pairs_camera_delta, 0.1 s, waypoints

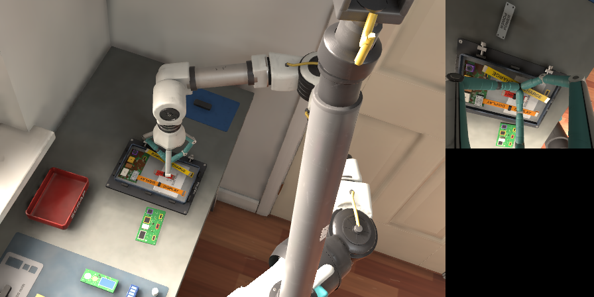R -151 50 1451, -9 54 83, 87 45 -20, 5, tips 0 -8 166, 8 5 168, -8 5 168. Camera 2037, 11 -55 -83

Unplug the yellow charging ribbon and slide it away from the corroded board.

position x=+11 y=+8 z=+2 rotation rx=-0.2 ry=-1.0 rz=-4.1 grip=-5 thumb thumb_x=+0 thumb_y=+11 thumb_z=-7 index index_x=-15 index_y=-8 index_z=-10 middle middle_x=+14 middle_y=-8 middle_z=-9
